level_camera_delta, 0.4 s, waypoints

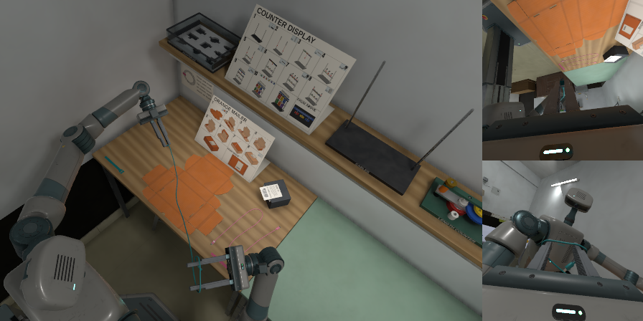R -38 979 252, -95 -16 -25, -20 -29 94, 53. L -212 1174 881, 47 58 -67, 82 0 58, 11. Base. Camera 2308, 9 82 57, 99 -11 0

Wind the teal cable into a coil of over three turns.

R500500500500500500501 L499501504500500500489 B500500500
